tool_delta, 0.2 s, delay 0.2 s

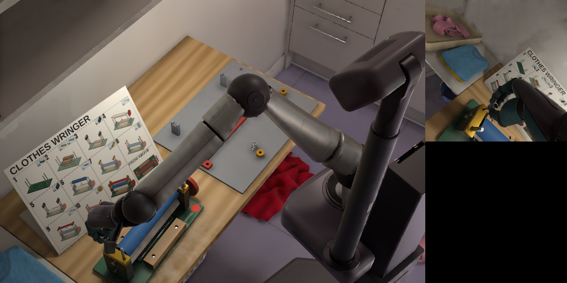R -270 1358 772, 2 100 4, -92 0 38, 8, tips 15 34 124, 24 57 125, 7 57 125, -10 43 56, -22 41 51. Base. Camera 1534, 0 78 63, 100 0 0

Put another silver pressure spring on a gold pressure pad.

R501501534500500500492t500512496i499495498m499493496r500500500l500500500 B500500500
